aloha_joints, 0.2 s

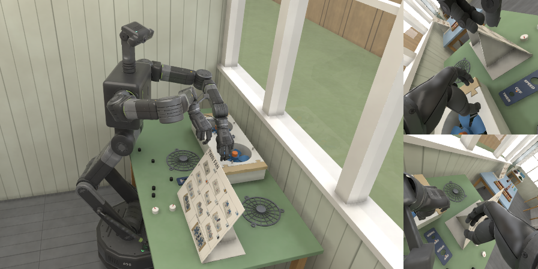R joints 118 36 -111 129 76 -98 131, 386 -170 1076, 0 1 -100, 74 -67 0, 14, tips 15 32 124, 24 61 126, 6 61 126, -10 40 66, -21 39 59. L joints 82 12 -93 83 79 -47 5, 478 -110 957, 1 0 -100, -38 92 0, 54, tips 15 -12 124, 23 -81 125, 6 -81 125, -10 -40 66, -22 -39 59. Torso joints 351. Base. Camera 450 -1569 2006, -4 84 -54, 99 9 6
[1.438, 0.207, -1.624, 1.441, 1.381, -0.824, 0.090, 0.56, 0.015, -0.012, 0.124, 0.023, -0.081, 0.125, 0.006, -0.081, 0.125, -0.010, -0.040, 0.066, -0.022, -0.039, 0.059, 2.055, 0.636, -1.934, 2.257, 1.333, -1.705, 2.292, 0.15, 0.015, 0.032, 0.124, 0.024, 0.061, 0.126, 0.006, 0.061, 0.126, -0.010, 0.040, 0.066, -0.021, 0.039, 0.059, 0.351, 0.000, 0.000, 0.000]

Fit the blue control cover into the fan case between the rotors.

[1.446, 0.238, -1.647, 1.667, 1.223, -0.858, 0.346, 0.56, 0.015, -0.013, 0.125, 0.023, -0.082, 0.125, 0.006, -0.081, 0.125, -0.010, -0.040, 0.066, -0.021, -0.039, 0.059, 2.103, 0.840, -1.933, 2.268, 1.232, -1.561, 1.863, 0.15, 0.015, 0.032, 0.124, 0.024, 0.061, 0.126, 0.007, 0.062, 0.126, -0.010, 0.040, 0.066, -0.021, 0.039, 0.059, 0.351, 0.000, 0.000, 0.000]
